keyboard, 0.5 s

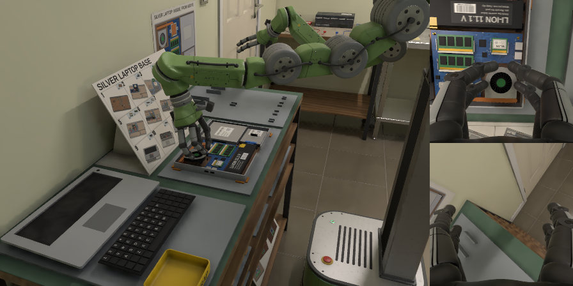R 175 433 1691, -45 70 55, 89 35 29, 126, tips 18 -77 146, 18 76 146, -18 77 145, -18 -76 145. L -47 531 946, 32 94 -12, -34 0 -94, 12, tips 18 16 143, 18 -12 143, -18 -29 147, -18 29 146. Base. Camera 1392, 0 47 88, 100 1 0

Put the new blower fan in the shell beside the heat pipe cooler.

L> d1 f16 w2 x1
